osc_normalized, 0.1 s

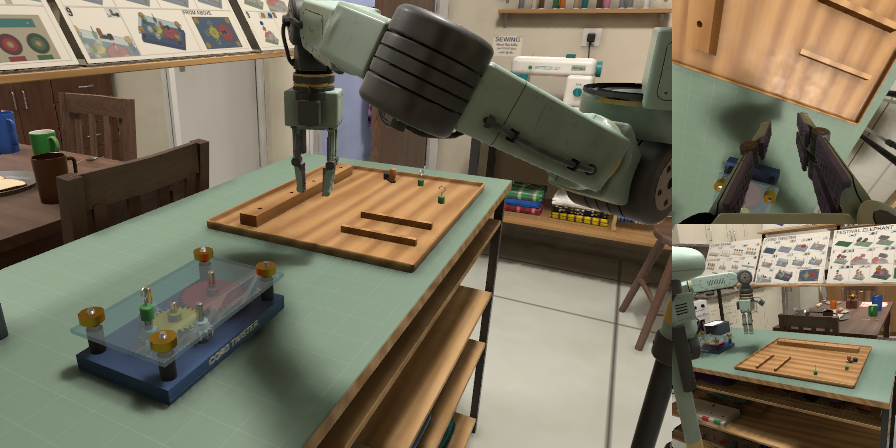R 668 32 137, 0 0 -100, -94 -33 0, 32. Base. Camera 249 752 384, 43 -83 -36, -88 -47 0

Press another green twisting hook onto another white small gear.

[-0.011, -0.151, -0.004, 0.000, 0.000, 0.000, 0.47, 0.000, 0.000, 0.000]
